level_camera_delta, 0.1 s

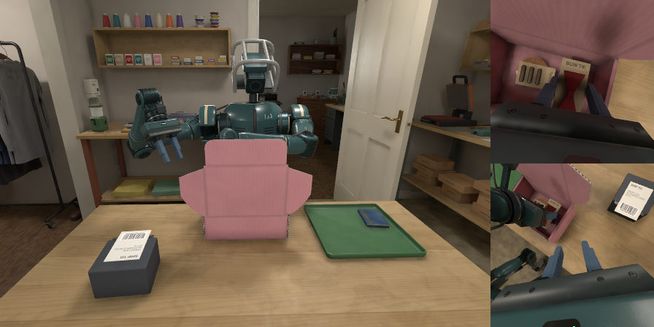R -229 246 756, 39 84 -36, -68 1 -73, 36. L -53 382 701, 3 90 -44, -100 1 -5, 54. Base. Camera 1303, 0 33 94, 100 0 0

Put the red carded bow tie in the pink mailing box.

R500500500 L501535497500500501490 B500500500
